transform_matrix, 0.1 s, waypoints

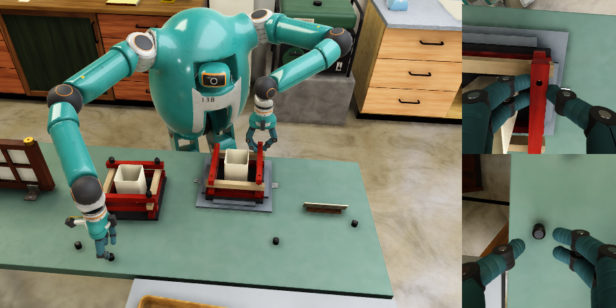R 493 -516 55, 0 1 -100, -93 36 0, 30, tips 0 -24 145, 12 23 146, -12 23 147. L 362 56 123, 0 0 -100, 51 86 0, 13, tips 0 15 145, 12 -15 147, -12 -15 146. Base. Camera 1203 -495 945, -67 35 -65, 45 89 1
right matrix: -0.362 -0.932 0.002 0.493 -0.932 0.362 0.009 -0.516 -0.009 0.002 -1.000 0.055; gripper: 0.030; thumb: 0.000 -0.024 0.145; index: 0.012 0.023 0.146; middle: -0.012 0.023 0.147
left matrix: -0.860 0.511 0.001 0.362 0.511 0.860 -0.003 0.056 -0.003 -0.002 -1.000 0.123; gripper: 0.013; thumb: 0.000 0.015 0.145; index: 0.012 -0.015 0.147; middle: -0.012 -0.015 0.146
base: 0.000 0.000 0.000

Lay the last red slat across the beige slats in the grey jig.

right matrix: -0.358 -0.934 0.001 0.494 -0.933 0.358 0.011 -0.517 -0.011 0.003 -1.000 0.054; gripper: 0.029; middle: -0.012 0.022 0.147
left matrix: -0.860 0.510 0.001 0.362 0.510 0.860 -0.004 0.056 -0.003 -0.002 -1.000 0.107; gripper: 0.000; thumb: 0.000 0.002 0.139; index: 0.012 -0.004 0.143; middle: -0.012 -0.005 0.142
base: 0.000 0.000 -0.001
